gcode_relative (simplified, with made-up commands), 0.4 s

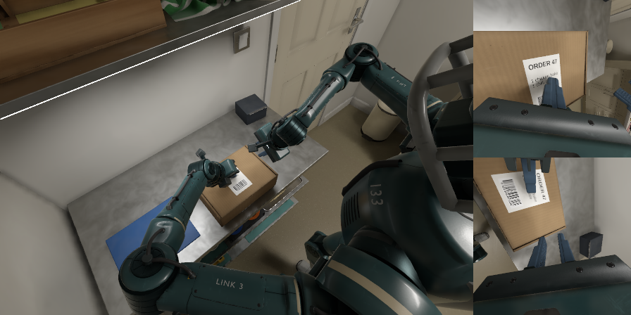R 450 -29 190, 50 -4 -86, 86 -9 50, 24. L 481 73 108, 5 -58 -81, -42 -75 51, 0. Base. Camera 166 344 788, 43 -40 -81, -70 -71 -2

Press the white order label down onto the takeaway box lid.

T1 G91 G1 X19.4 Y-43.3 Z12.5 A-0.2 B0.1 C-0.3 S77.1
T2 G91 G1 X-3.3 Y0.6 Z-6.2
